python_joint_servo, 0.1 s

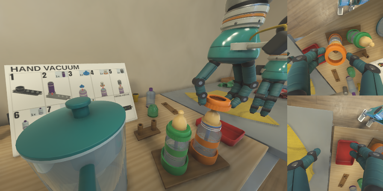R joints 86 88 -88 94 100 -72 -99, 456 -435 915, 0 0 -100, -53 85 0, 76, tips 0 -47 146, 12 46 146, -12 46 147. L joints 123 -1 -95 56 -62 75 161, 403 -212 970, 2 0 -100, 10 99 0, 50, tips 0 36 145, 12 -32 146, -12 -32 146. Torso joints 473. Base. Head -5 21. Camera 200 -9 1065, 93 -9 -35, -10 -100 0
right.servo_j([1.499, 1.535, -1.528, 1.649, 1.751, -1.257, -1.727])
right.gripper.move(0.076)
right.move_thumb(0.000, -0.047, 0.146)
right.move_index(0.012, 0.046, 0.146)
right.move_middle(-0.012, 0.046, 0.147)
left.servo_j([2.152, -0.009, -1.662, 0.985, -1.084, 1.317, 2.806])
left.gripper.move(0.050)
left.move_thumb(0.000, 0.036, 0.145)
left.move_index(0.012, -0.032, 0.146)
left.move_middle(-0.012, -0.032, 0.146)
torso.move(0.473)
base.move(0.000, 0.000, 0.000)
head.move(-0.096, 0.362)

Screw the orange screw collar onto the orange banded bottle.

right.move_index(0.012, 0.045, 0.146)
left.servo_j([2.134, -0.014, -1.677, 1.015, -1.097, 1.286, 2.831])
left.gripper.move(0.036)
left.move_thumb(0.000, 0.014, 0.140)
left.move_index(0.012, -0.014, 0.142)
left.move_middle(-0.012, -0.015, 0.143)
